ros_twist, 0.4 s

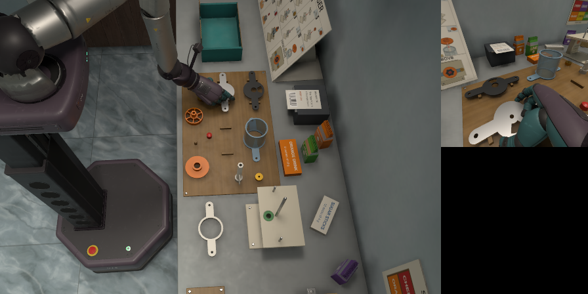R 512 233 18, 42 39 -82, 70 -72 1, 49, tips 15 4 124, 15 92 126, 6 43 74, -10 40 66, -21 40 59. Base. Camera 437 -541 1163, 4 43 -90, 100 -6 1

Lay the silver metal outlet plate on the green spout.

twist: {linear: {x: 0.001, y: 0.000, z: 0.018}, angular: {x: 0.00, y: 0.00, z: 0.00}}
gripper: {position: 0.032}
thumb: {thumb_x: 0.002, thumb_y: 0.024, thumb_z: -0.002}
index: {index_x: 0.002, index_y: -0.028, index_z: -0.002}
middle: {middle_x: 0.002, middle_y: 0.000, middle_z: -0.011}
ring: {ring_x: 0.000, ring_y: 0.000, ring_z: -0.013}
little: {little_x: 0.003, little_y: 0.000, little_z: -0.006}
cmd_vel: {linear: {x: 0.000, y: 0.000}, angular: {z: 0.000}}
